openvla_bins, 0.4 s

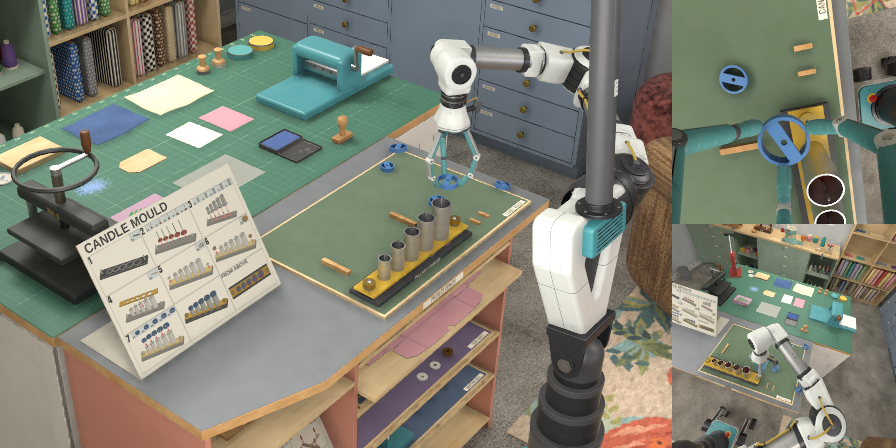R 267 -107 2473, 0 83 55, 16 55 -82, 49, tips 0 -31 199, 27 16 199, -27 15 199. Base. Camera 2275, 1 -83 -55

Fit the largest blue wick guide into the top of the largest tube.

117 133 81 127 172 157 50 128 128 128 128 128 128 128 128 128 128 128 128
